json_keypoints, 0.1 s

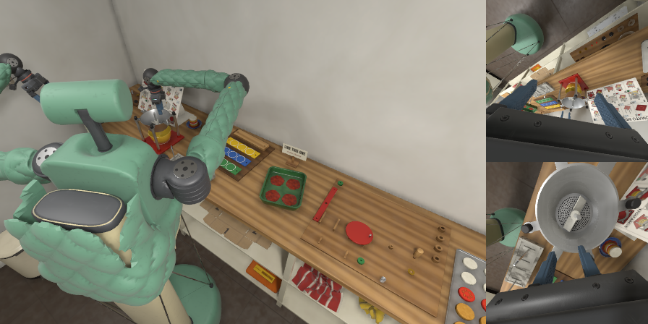R 736 189 262, 1 0 -100, 96 26 1, 42. L 519 640 423, 12 -41 -90, 96 29 0, 110. Base. Camera -454 -516 1098, 70 13 -70, 17 -99 -1
{"right": {"points": [735.4, 188.3, 382.4, 706.5, 180.5, 262.1, 766.3, 196.8, 262.7]}, "left": {"points": [504.5, 688.9, 531.9, 581.2, 658.3, 423.3, 456.6, 621.3, 423.5]}, "base": [0.0, 0.0, 0.000]}

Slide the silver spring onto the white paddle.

{"right": {"points": [719.1, 132.0, 379.9, 689.7, 123.8, 259.8, 749.3, 140.0, 260.0]}, "left": {"points": [504.9, 687.9, 532.3, 581.5, 657.4, 423.5, 456.9, 620.4, 423.9]}}
